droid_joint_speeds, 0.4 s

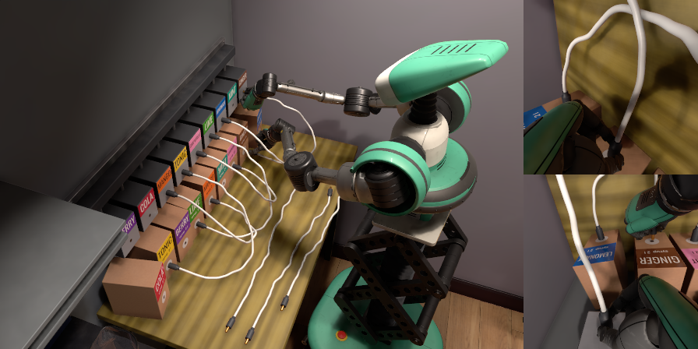R joints 67 10 -48 68 9 -87 -110, 710 -157 267, 85 -51 -15, -6 19 -98, 2, tips 17 36 124, 16 61 126, 7 45 63, -10 43 55, -22 42 51. L joints 69 -5 -85 49 32 -50 -35, 638 -81 57, 66 44 -60, -17 87 45, 4, tips 16 -33 124, 16 -60 127, 7 -45 62, -10 -43 56, -22 -42 51. Torso joints 275. Base. Camera -153 1120 1264, 39 -62 -68, -85 -53 0

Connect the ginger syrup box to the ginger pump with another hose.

[0.08, -0.08, 0.05, -0.20, 0.06, 0.07, -0.02, 1.00, 0.000, 0.000, 0.000, 0.000, 0.000, 0.000, 0.000, 0.000, 0.000, 0.000, 0.000, 0.000, 0.000, 0.000, 0.000, 0.00, -0.03, 0.01, -0.08, 0.02, 0.03, -0.03, 1.00, 0.000, 0.000, 0.000, 0.000, 0.000, 0.000, 0.000, 0.000, 0.000, 0.000, 0.000, 0.000, 0.000, 0.000, 0.000, 0.000, 0.000, 0.000, 0.000]
